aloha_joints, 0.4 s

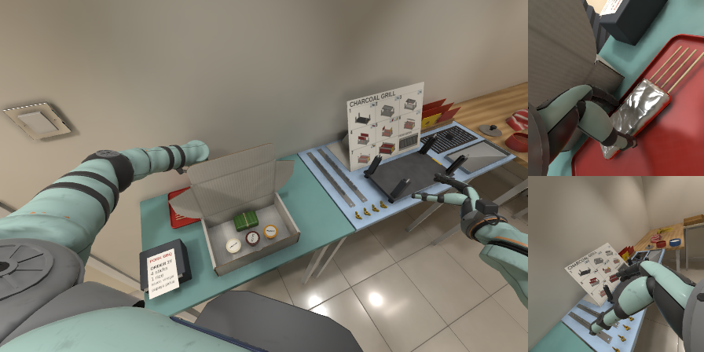R joints 2 54 -11 125 30 -48 124, 477 -276 292, 59 69 -43, 77 -64 2, 81, tips 13 -10 103, 18 89 104, 3 90 105. L joints 53 48 -80 52 143 -90 -116, 434 328 31, 15 -1 -99, 79 60 11, 61, tips 12 -2 104, 18 -76 105, 3 -76 105. Torso joints 412. Base. Head 16 49. Camera 71 22 691, 62 18 -76, 28 -96 0
[0.927, 0.832, -1.403, 0.900, 2.494, -1.568, -2.022, 0.76, 0.012, -0.002, 0.104, 0.018, -0.076, 0.105, 0.003, -0.076, 0.105, 0.039, 0.944, -0.183, 2.175, 0.531, -0.832, 2.172, 1.00, 0.013, -0.010, 0.103, 0.018, 0.089, 0.104, 0.003, 0.090, 0.105, 0.412, 0.000, 0.000, 0.000, 0.281, 0.854]

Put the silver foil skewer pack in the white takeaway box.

[0.915, 0.812, -1.397, 0.870, 2.479, -1.552, -2.040, 0.76, 0.012, -0.002, 0.104, 0.018, -0.076, 0.105, 0.003, -0.076, 0.105, 0.039, 0.944, -0.184, 2.174, 0.531, -0.831, 2.172, 1.00, 0.013, -0.010, 0.103, 0.018, 0.089, 0.104, 0.003, 0.090, 0.105, 0.412, 0.000, 0.000, 0.000, 0.281, 0.853]
